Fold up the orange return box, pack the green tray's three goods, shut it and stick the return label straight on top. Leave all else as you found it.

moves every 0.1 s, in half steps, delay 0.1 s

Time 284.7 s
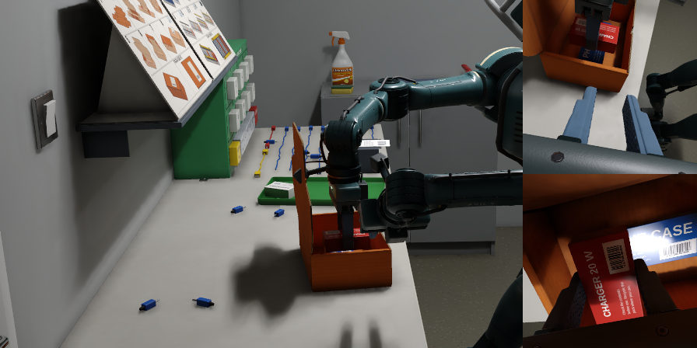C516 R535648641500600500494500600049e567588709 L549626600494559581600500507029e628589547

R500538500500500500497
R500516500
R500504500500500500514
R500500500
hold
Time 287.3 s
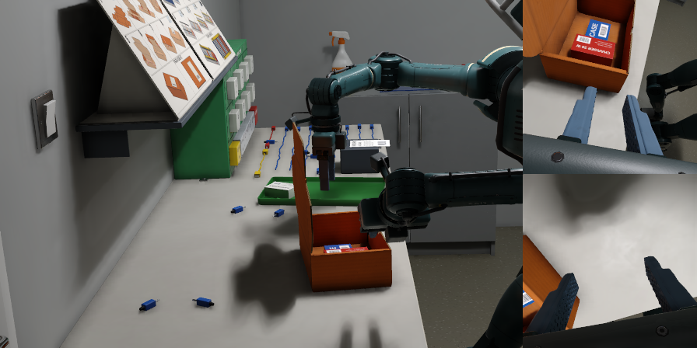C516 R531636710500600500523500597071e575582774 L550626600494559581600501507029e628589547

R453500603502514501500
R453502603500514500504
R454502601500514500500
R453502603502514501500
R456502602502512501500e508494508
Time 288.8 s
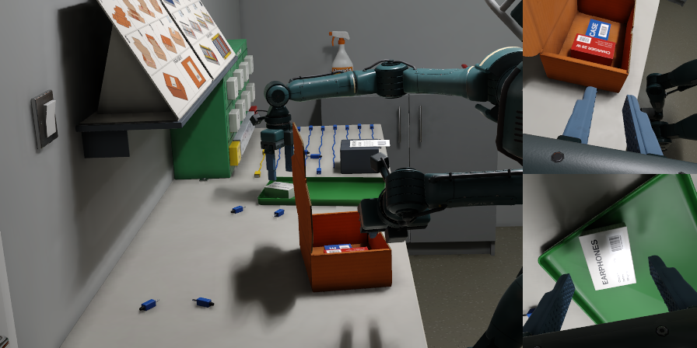C516 R505649778500600500553500585079e579589781 L550626600494559581600501507029e628589547

hold
hold
R498528501
R495554503500502500500
R497560503
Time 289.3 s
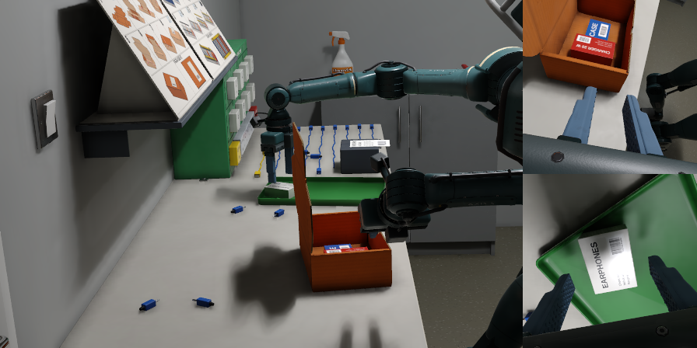C516 R505650778500600500553500585079e579590781 L550626600494559581600501507029e628589547

R498544501
R500522500
hold
hold
R500500500500500500497
R500500500500500500497
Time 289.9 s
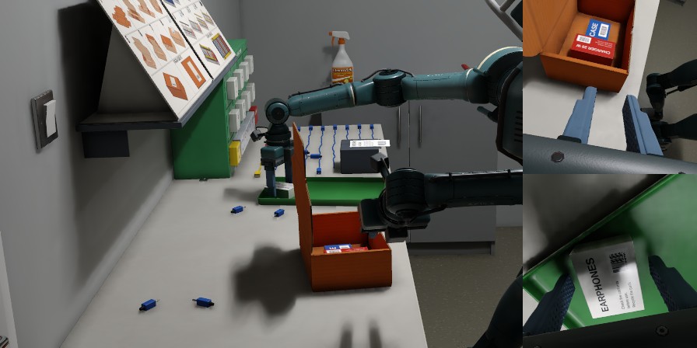C516 R504660778500600500554500584079e578594779 L549626600494559581600501507029e628589547

R500500500500500500497
hold
R500500500500500500497
hold
R500500500500500500497
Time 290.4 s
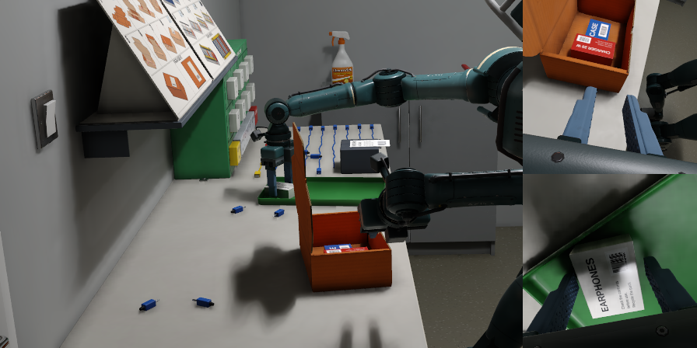C516 R504660778500600500554500584070e578594779 L549626600494559581600501507029e628589547

hold
R500500500500500500497
hold
R500500500500500500497
hold
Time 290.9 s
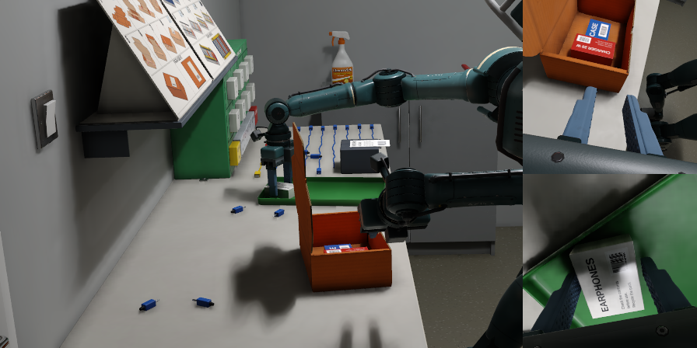C516 R504660778500600500553500584064e578594779 L549626600494559581600501507029e628589547

R500500500500500500497
hold
R500500500500500500497
hold
R500500500500500500497
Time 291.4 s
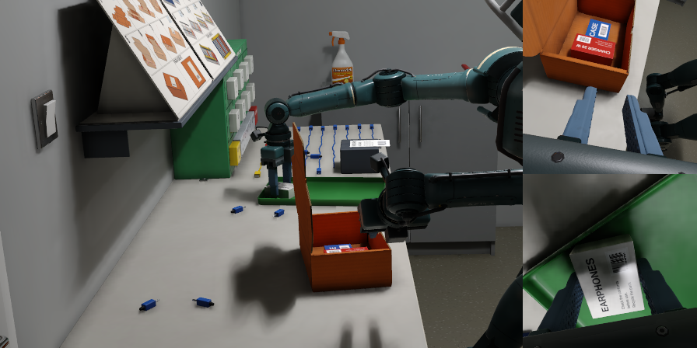C516 R504660778500600500554500584055e578594779 L549626600494559581600501507029e628589547

hold
R500500500500500500497
R500500500500500500497
R500500500500500500497
R500500500500500500497
R500500500500500500497
R500494500500500500497
R500464500500500500497
R502430494500500500497e504462509
R507410473500494500497
R516414448500488500497
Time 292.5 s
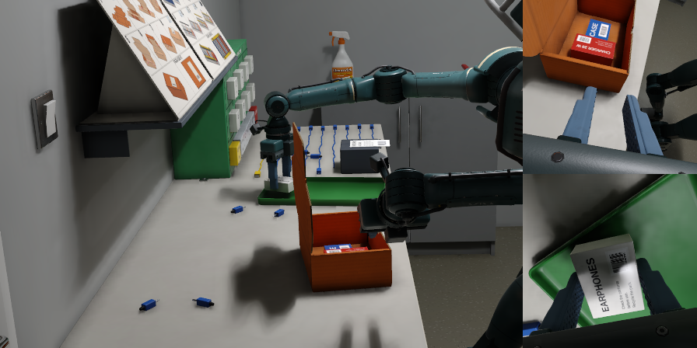C516 R504653778500600500554500584054e579591780 L549626600494559581600500507029e628589547

R524432426500486500497
R530448413500484500497
R538470405500484500497
R541488401498484499497e503488503
R544498400498484499497
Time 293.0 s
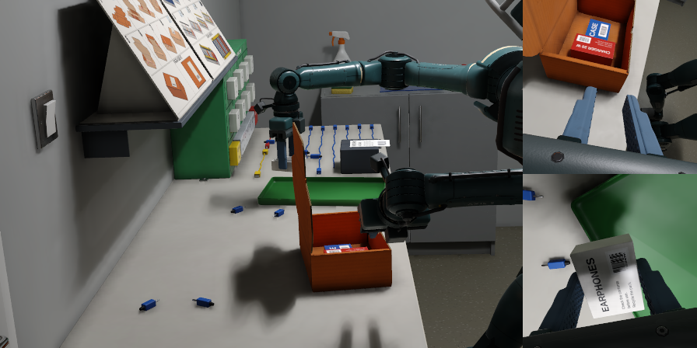C516 R511637759500600501542500591054e582584784 L550626600494559581600500507029e628589547

R544500398498484499497
R546500399500484500497
R546500400501484498497
R544500400501484498497
R542500397498484499497e477494469
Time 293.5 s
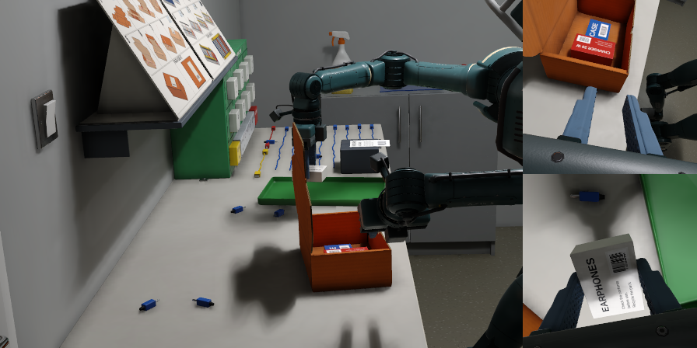C516 R522637733500600500529500596054e580583782 L549626600494559581600501507029e628589547

R540500399498484499497e475490462
R536498398500484500500
R530500396500484500500
R521500392500484500497
R513500392498484499497
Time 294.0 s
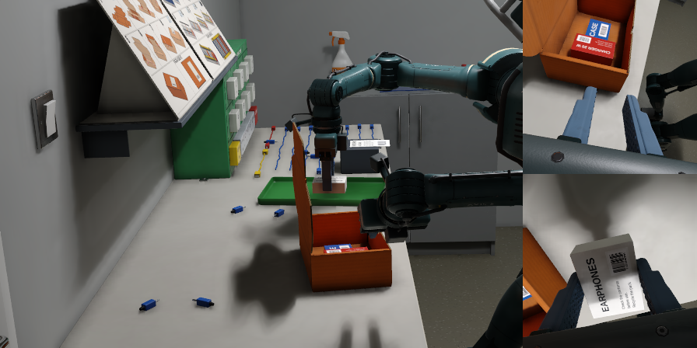C516 R532637706500600500515500599054e572582770 L549626600494559581600500507029e628590547

R505500389498484499497
R503500391500484500497e473494410
R501500388500484500497
R499498390500486500497
R499500398500486500497
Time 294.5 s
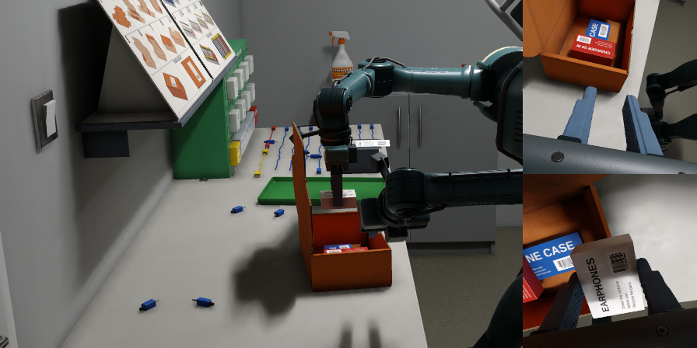C516 R534637678500600500501500600054e564582746 L549626600494559581600501507029e628589547

R499500434500490500497
R500500475498496501497
R500498500498500501497
R499498504
hold
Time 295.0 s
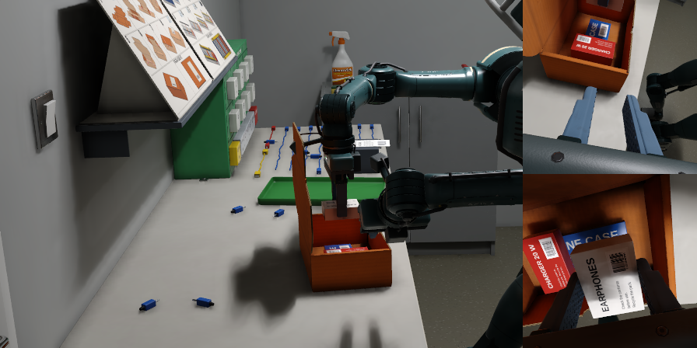C516 R534637663500600500494500600054e563583733 L550626600494559581600500507029e628589547

hold
R499534502
R500568500e499528498
R500584500
R500574500
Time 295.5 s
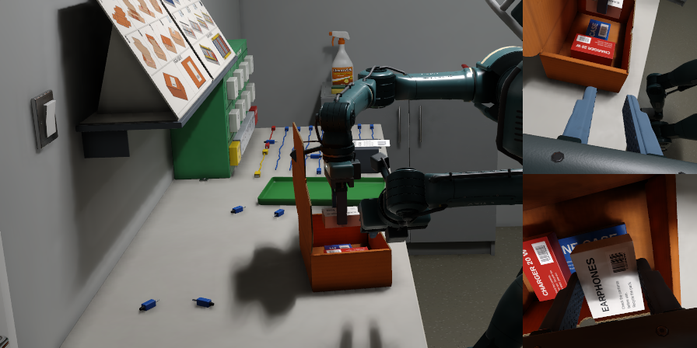C516 R534644664500600500494500600054e563586733 L550626600494559581600501507029e628589547

R501556502
R500536500
R500516500
R500504500500500500514
hold
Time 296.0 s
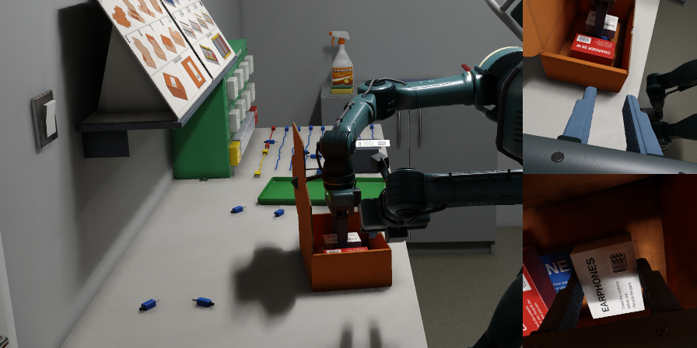C516 R534656664500600500494500600054e563592733 L549626600494559581600501507029e628589547

hold
R500500500
hold
hold
R500456500 L491488504
R499412502500498500500 L481474507
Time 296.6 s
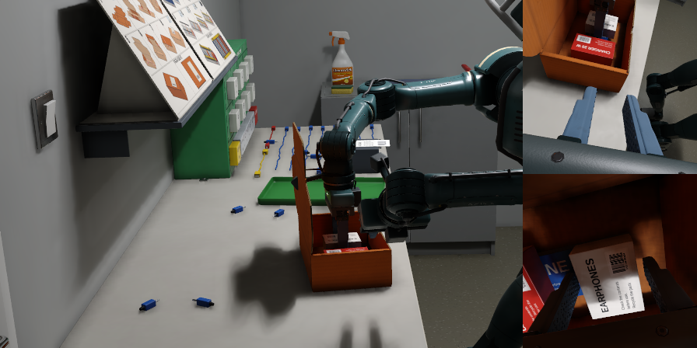C516 R534657664500600500494500600068e563592733 L550626600494559581600501507029e628589547

R497394510497492503497e501444521 L475466510498500499500
R496414522492484506500e502452538 L474468512
R492444531487476511500 L474468512
R490470539484472514497 L477468510
R489486541484470514497 L477468510498500501500
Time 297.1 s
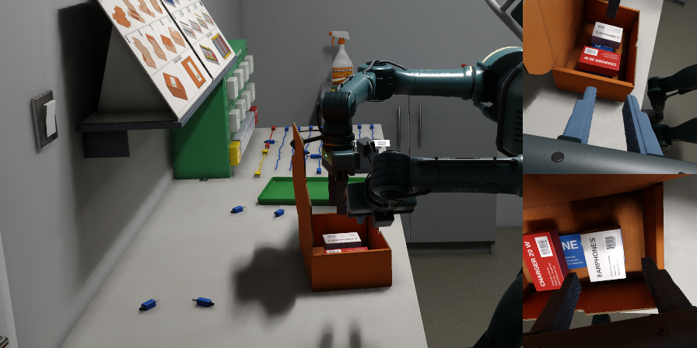C516 R533636668496600494484505599065e564582741 L544619602494559580600500507029e622587550

R490490539484468514497 L477470510
R490492539484468514500 L475468510
R491492541484468514497 L475470510
R491490541484468514497 L475468510498500499500
R491490539484468514500 L477468510
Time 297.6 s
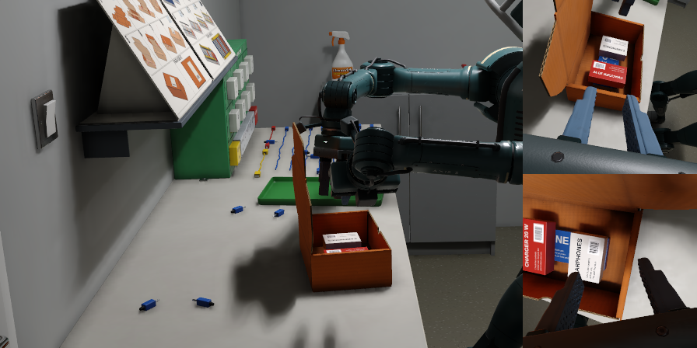C516 R531633678487596477455515588059e568584760 L537611605494560580600501507029e615585553

R491490539484468514497 L477468510
R491490541483468516500 L477470510e472482519
R493490542484470514497 L475470510498500499500e473478522
R493490540484468514500 L475470510e473476524
R492490537484468514497 L477470510e475482522
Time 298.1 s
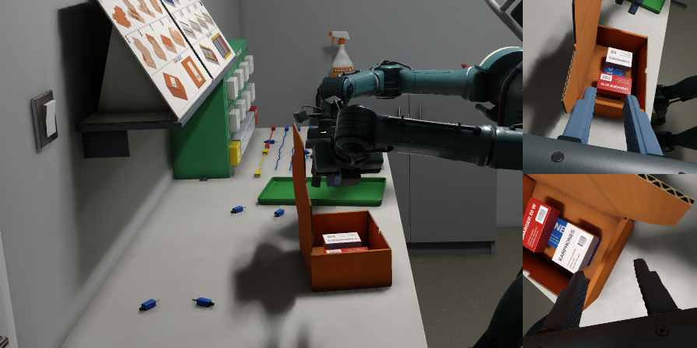C516 R528630687483590460432519571050e576589776 L532603607494561579600500507029e608580558

R490488537483468516500 L477468510
R487488534483468516497 L477468510498500499500
R483490533484468514500 L475470510
R478490527484468514497 L475472514
R473490522484468514500 L476474518
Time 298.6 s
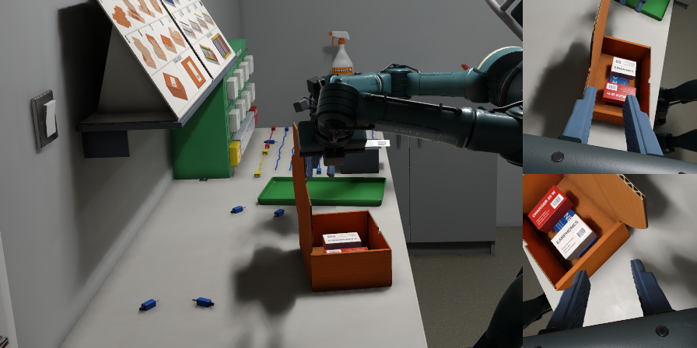C516 R525627698486580441412517543044e583593785 L525594610495563578600500507029e601576565

R469490516483468516497 L479478525498502499500
R463490513483468516500 L480484530
R463492507483468516497 L484490535
R465492499484468514500e475510468 L488496538
R469494485483468516497 L491500541498500501500
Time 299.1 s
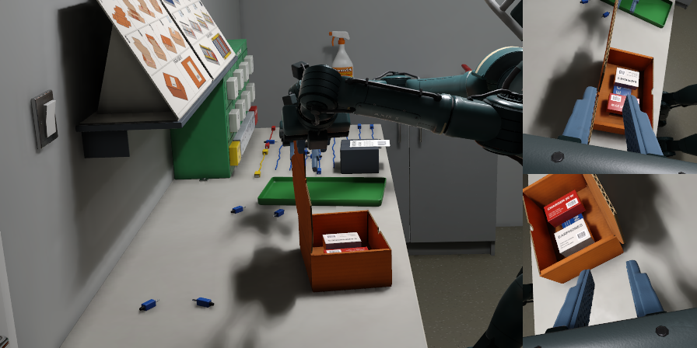C516 R517625702495568427402509515035e582598783 L519589617496563577600500506029e595573573

R473498476486470515500 L492500537
R486502482491480510497 L496500524
R496500491
L500500500
R500500500
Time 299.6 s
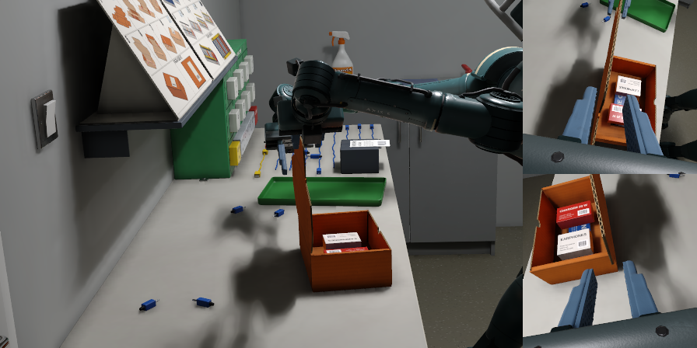C516 R512624698505560420400500493029e576600775 L518590624495564576600500506029e593573576

R499502498500502500497 L499502502500500500497
R500502484 L497516518
R503504468501500498500 L494532536501500498496e492508506
R501504457 L494540546e492510508
R501504459 L494538544
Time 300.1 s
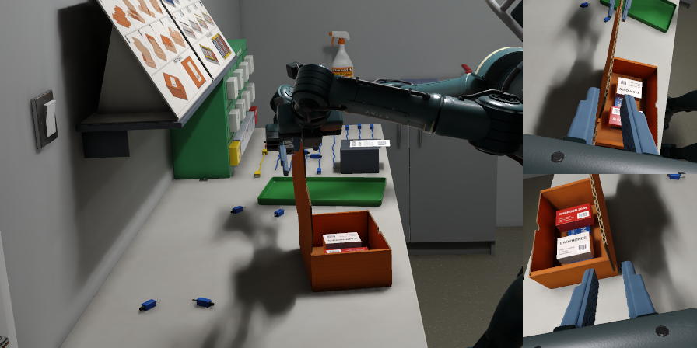C516 R512624696504560420400500494026e576601774 L517591626495564576600500506024e593574576

R501502473 L498524529
R501500490500500500497 L499508512
hold
R499500502500500500477 L500500500500500500476
hold
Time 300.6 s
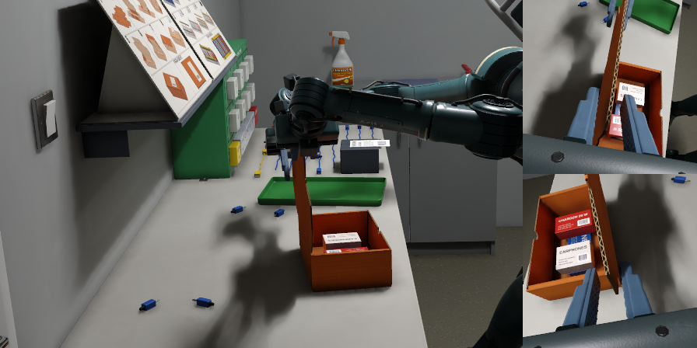C516 R512625689505561421400501494023e574601771 L516598634496564577600499506024e591576577

hold
hold
hold
hold
hold
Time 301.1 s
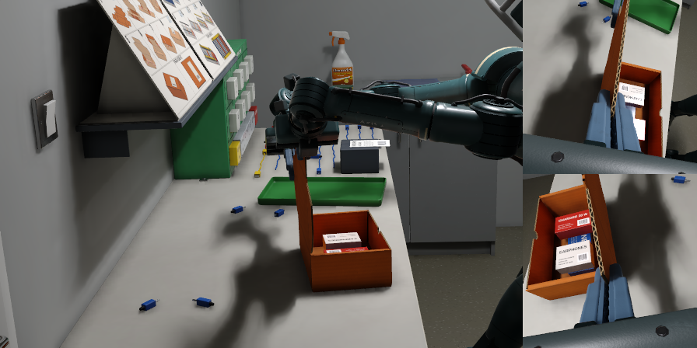C516 R512625690505561421400501494002e574601771 L516598634496564577600499506002e592576577

L502500501500500508500
L506500500498500516500
L508500500499500520500
L510502501498500522500
L510502501498500529500
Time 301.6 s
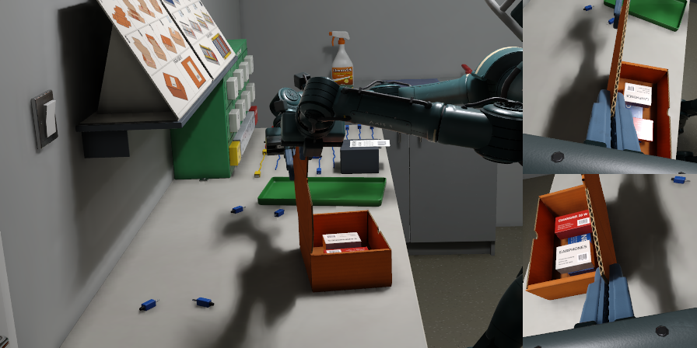C516 R512625689505561421400501494002e574601771 L517598634490564576599508506002e595576573

L512502501496500536500
L512504501497500541500e541510455
L510504501497500541500e542506460
L511506499497500541500
L511506499497500541500
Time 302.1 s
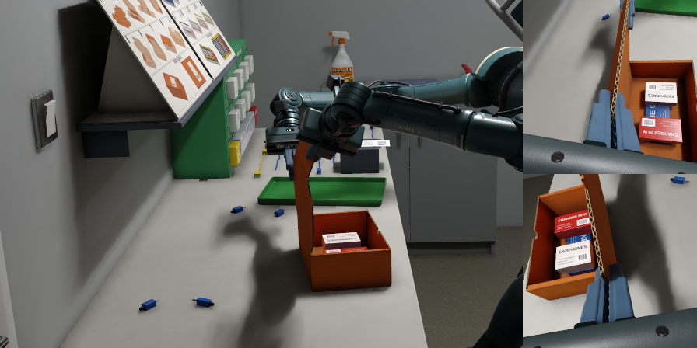C516 R512625690505561421400500494002e574601771 L521598634468558575591541506002e604578562

L509508498497500541500
L509508498497500541500
L509510498497500541500
R500500500499500498500 L507510498498500539500
L506510500498500539500
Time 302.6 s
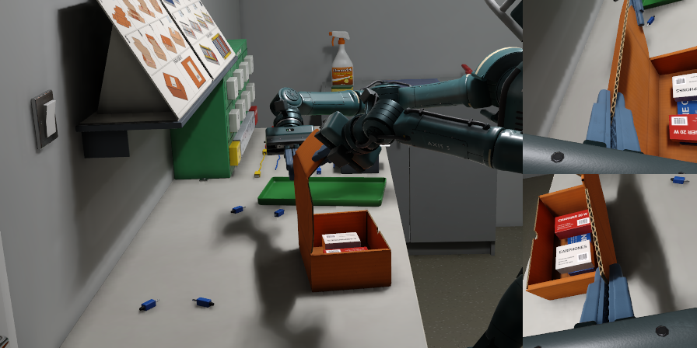C516 R512625690505561421400500494002e574601771 L523600634449545573570571505002e614584554

L506512500498500539500
L506512500497500541500e527520485
L504512499497500541500
L502514499498500539500
L502514499498500539500
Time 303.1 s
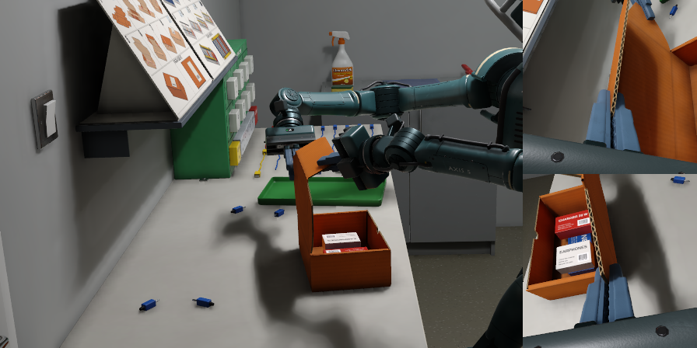C516 R512625690505561421400500494002e574601771 L525603635437526573541591503002e621590551

L502514499498500539500
L502514499498500539500
L500514500498500539500
L499514502498500539500
L499514502498500539500
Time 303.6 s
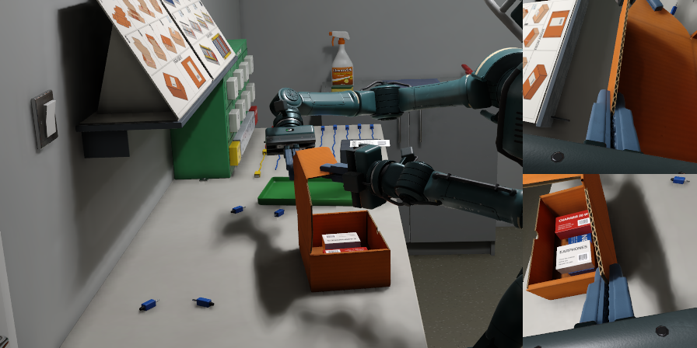C516 R512625690505560420400500494002e574601771 L526606634431504573506600500002e625606551

L499514502498500539500
L498514501497500541500e518632577
L498512501498500539500e516628595
L498510501498500529500e510600592
L499506504501500521500e503572580
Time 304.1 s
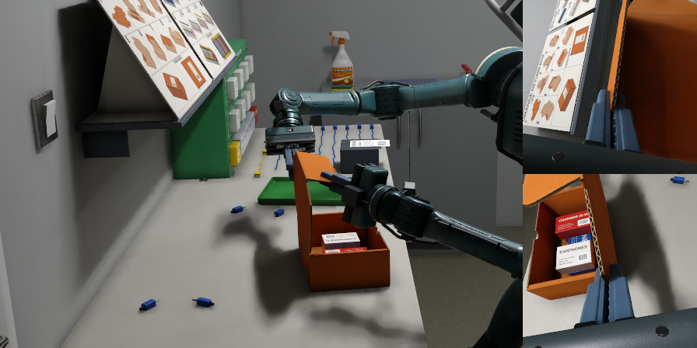C516 R512625690505560420400500494002e574601771 L526609634434483573472596498002e629637566

L498502506500500516500e499566589
L499500504500500515500e491570616
L498494506500502516500e480568658
L499502504502500509500e473552675
L501502502503498488500
